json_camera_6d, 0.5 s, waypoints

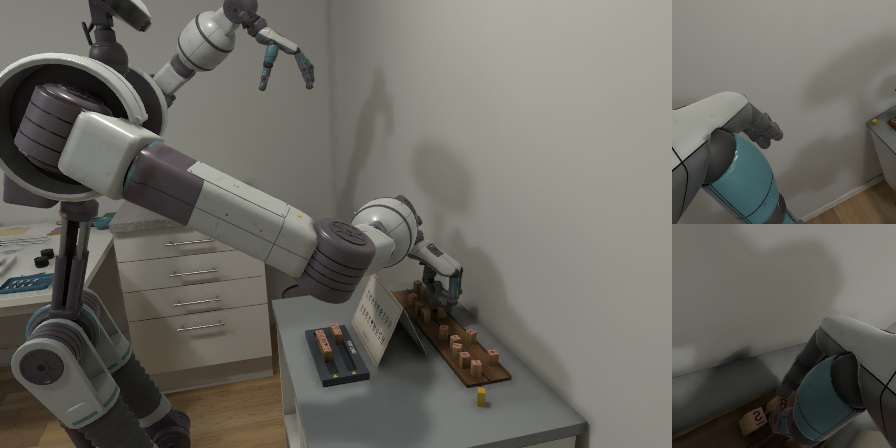R 269 201 1247, 6 96 27, 77 13 -62, 3, tips 21 40 153, 24 73 155, 9 54 89. L -151 -425 1501, 3 96 29, -97 10 -20, 119, tips 21 14 152, 30 -130 154, 6 -130 154. Base. Camera 619, -3 -95 -30
{"right": {"position": [0.269, 0.201, 1.247], "rotation": [0.633, -0.246, 0.734, 0.772, 0.126, -0.623], "gripper": 0.003, "thumb": [0.021, 0.040, 0.153], "index": [0.024, 0.073, 0.155], "middle": [0.009, 0.054, 0.089]}, "left": {"position": [-0.151, -0.425, 1.501], "rotation": [0.223, 0.279, -0.934, -0.974, 0.097, -0.203], "gripper": 0.119, "thumb": [0.021, 0.014, 0.152], "index": [0.030, -0.130, 0.154], "middle": [0.006, -0.130, 0.154]}, "base": [0.000, 0.000, 0.000]}

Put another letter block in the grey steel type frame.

{"right": {"position": [0.239, 0.089, 1.192], "rotation": [0.565, -0.259, 0.783, 0.823, 0.107, -0.558], "gripper": 0.000, "thumb": [0.023, 0.053, 0.149], "index": [0.026, 0.062, 0.151], "middle": [0.009, 0.054, 0.082]}, "left": {"position": [-0.151, -0.425, 1.501], "rotation": [0.223, 0.279, -0.934, -0.974, 0.098, -0.203], "gripper": 0.119, "thumb": [0.021, 0.014, 0.152], "index": [0.030, -0.130, 0.154], "middle": [0.006, -0.130, 0.154]}, "base": [0.000, 0.000, 0.000]}
